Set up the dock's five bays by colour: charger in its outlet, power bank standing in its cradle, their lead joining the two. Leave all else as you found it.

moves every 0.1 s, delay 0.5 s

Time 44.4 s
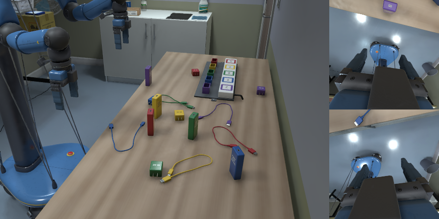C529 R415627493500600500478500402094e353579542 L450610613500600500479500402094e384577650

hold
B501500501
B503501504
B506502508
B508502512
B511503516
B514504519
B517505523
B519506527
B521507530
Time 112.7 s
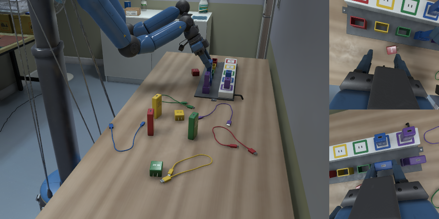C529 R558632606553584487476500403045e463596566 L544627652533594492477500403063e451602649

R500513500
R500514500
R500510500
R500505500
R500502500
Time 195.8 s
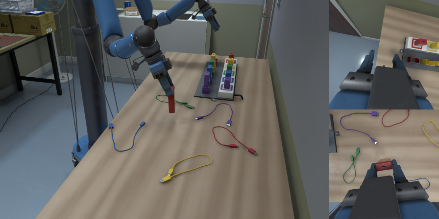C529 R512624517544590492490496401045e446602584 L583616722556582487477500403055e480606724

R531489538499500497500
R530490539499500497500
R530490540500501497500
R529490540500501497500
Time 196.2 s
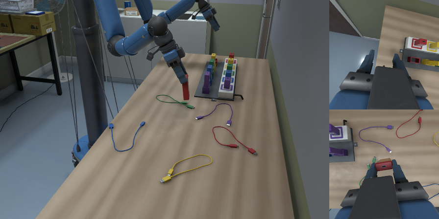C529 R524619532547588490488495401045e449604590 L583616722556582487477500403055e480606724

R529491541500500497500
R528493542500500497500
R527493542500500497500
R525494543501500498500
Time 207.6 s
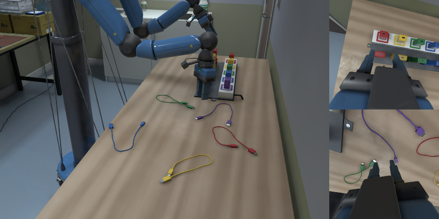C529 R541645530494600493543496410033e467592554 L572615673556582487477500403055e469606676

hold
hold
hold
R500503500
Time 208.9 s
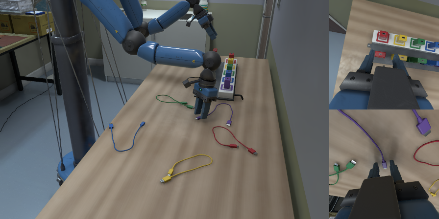C529 R539658520488599493550500413033e471588549 L572616673556582487477500403055e469606676

hold
hold
hold
hold
hold
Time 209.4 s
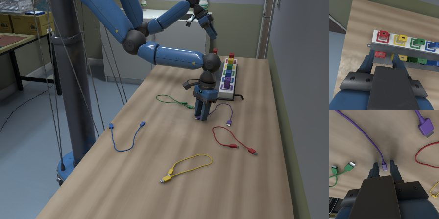C529 R539659520488599493550500413033e471588549 L572616673556582487477500403055e469606676

hold
R500497500 L500498500
R500492500e501492500 L500492500e500492500
R500484501e501483500 L500483500e500483500
R500477500e500479500 L499477500e500479500
R499473500e499480501 L499473500e502479500
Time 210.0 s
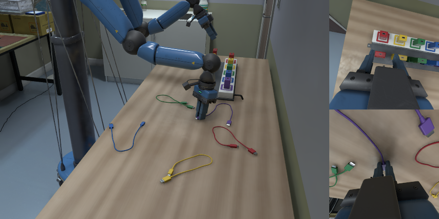C529 R539659520488599493550500413012e471588549 L572616673556582487477500403055e469606676

R499476500e500480500 L499476500e502479500
R500480500e501479500 L500480500e500480500
R500480500e500480500 L500481500e500480500
R500480500e500480500 L500480500e500480500
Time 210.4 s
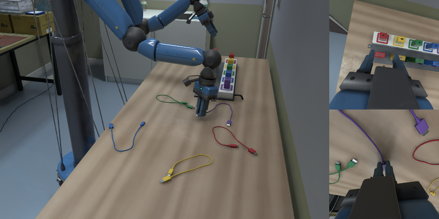C529 R539652520488599493550500413012e471582550 L572609673556582487477500403055e469600676

R500482500e501480500 L500481500e499480500
R500485500e501479500 L499486500e497481500
Re501487500 L499493500e497488500
hold
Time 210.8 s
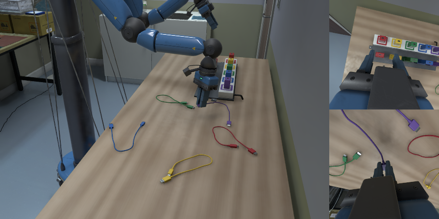C529 R539642520488599493550500413012e471573550 L572599673556582487477500403055e470590676

hold
hold
R500499500
hold
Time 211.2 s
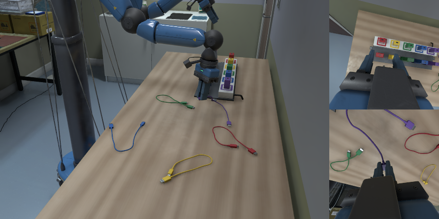C529 R539636520488599493550500413012e471565549 L572593673556582487477500403055e469583676

hold
R498496504500501499500 L496502497500500500485
R495492509500501498500 L491505492500501500500
R491486516501502496500 L483509484
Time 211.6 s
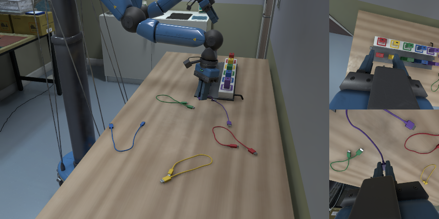C529 R539636520488599493550500413012e471565549 L572593673556582487477500403055e469583676

R487480522502503494500 L476513478500502500500
R483474528503504492500 L470516472500503499500
R481471532503504491500 L466518468500503499500
R481470534503504491500 L464519467500503500500
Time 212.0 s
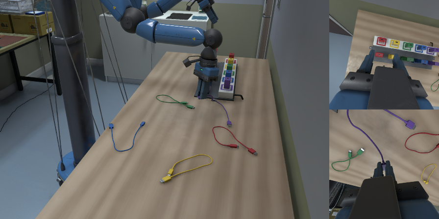C529 R539635522489599493549500413012e470566550 L571594672556582487477500403055e468583675

R483470534503504491500 L465519467500503500500
R484471534503504490500 L466520467500503500500
R484471535504504490500 L466520467499503500500
R485470536504504491500 L465520468499503500500
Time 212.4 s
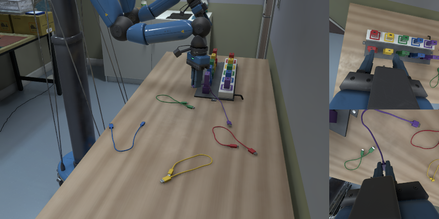C529 R532624534501600497544496410012e455578557 L558601660556581485473501404055e453587673

R486470537503503491500 L465519468500504500500
R487471537503503491500 L465519468500504500500
R489471538504503491500 L465519468499504500500
R491472539504503491500 L468518471499504500500
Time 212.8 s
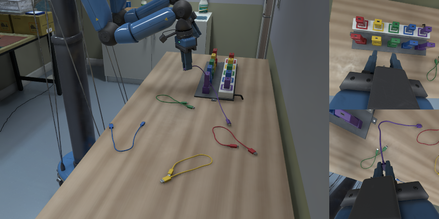C529 R525612547514599500539494408012e445583562 L545609647556581483469501405040e440588673

R492473540504503491500 L473515476499503500500
R495473541504503491500 L481510483499502500500
R497474541504503491500 L489506489
R498474542505503491500 L495504495500501501500
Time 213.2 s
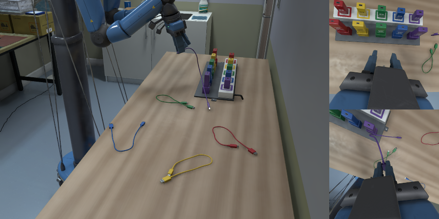C529 R518598565530595504532494406012e434586567 L527619630555581479464501407040e426587680

R500475543505502490500
R503476543504502490500
R504477543504502491500
R504480539504502492500
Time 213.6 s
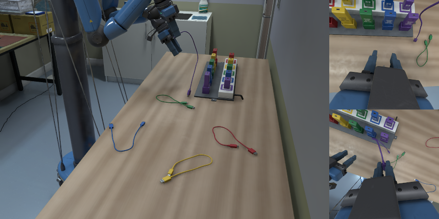C529 R515586583543590507527495404012e431587571 L518624622555581477461500408040e424586685

R503483533504502493500
R502488523503501495500
R502492514502501497500
R501496506
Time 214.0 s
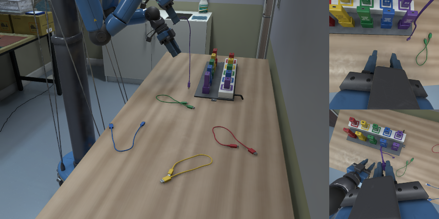C529 R516575602556582511522497403012e433586576 L518624622554581477461500408040e424586685

hold
R500500500
hold
hold
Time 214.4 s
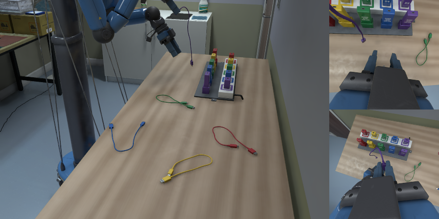C529 R517570613562577513520500402012e435585580 L518624622554581477460500408040e424586685

hold
hold
R500500499 L499500499
hold
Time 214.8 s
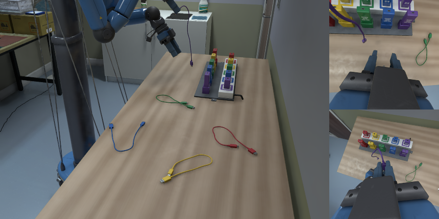C529 R517569614563577513520500402012e435585581 L518624622554581477460500408040e424586685

hold
hold
L500499500
hold
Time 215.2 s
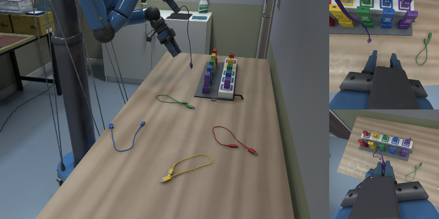C529 R517569614563577513520500402012e435585580 L518624622554581477461500408040e424586685

hold
L500500500
hold
hold
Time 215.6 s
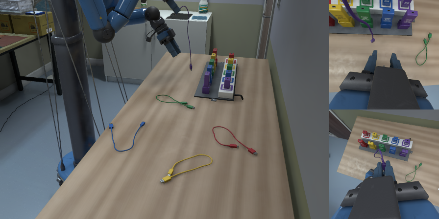C529 R517569614563577513520500402012e435585580 L518624622554581477460500408040e425586685

hold
hold
hold
hold
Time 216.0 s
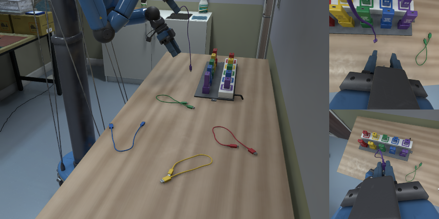C529 R517569614563577513520500402012e435585580 L518624622554581477460500408040e425586685

hold
hold
hold
hold
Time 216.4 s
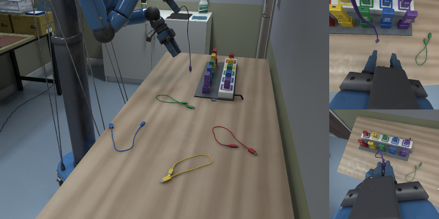C529 R517569614563577513520500402012e435585580 L518624622554581477460500408040e425586685

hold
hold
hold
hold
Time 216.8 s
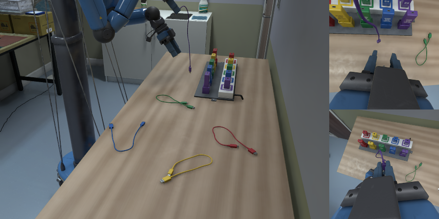C529 R517569614563577513520500402012e435585580 L518624622554581477460500408040e425586685

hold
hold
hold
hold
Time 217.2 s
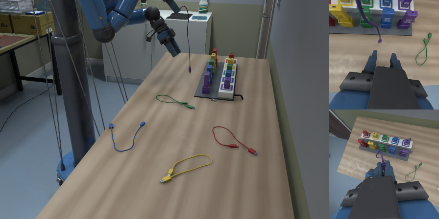C529 R517569614563577513520500402012e435585580 L518624622554581477460500408040e425586685

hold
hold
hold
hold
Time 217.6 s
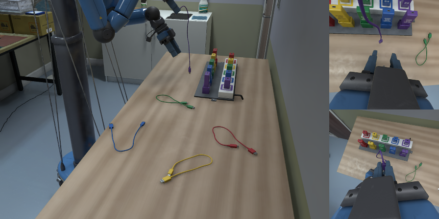C529 R517569614563577513520500402012e435585580 L518624622554581477460500408040e425586685

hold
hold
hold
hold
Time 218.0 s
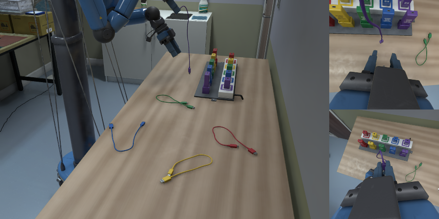C529 R517569614563577513520500402012e435585580 L518624622554581477460500408040e425586685

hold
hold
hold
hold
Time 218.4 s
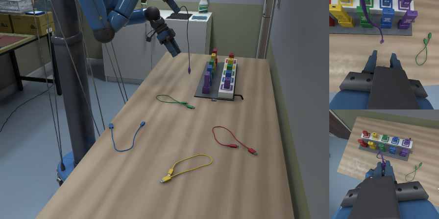C529 R517569614563577513520500402012e435585580 L518624622554581477460500408040e425586685

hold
L502503499500496500500
L505508497499492500500
L508512495499487500500
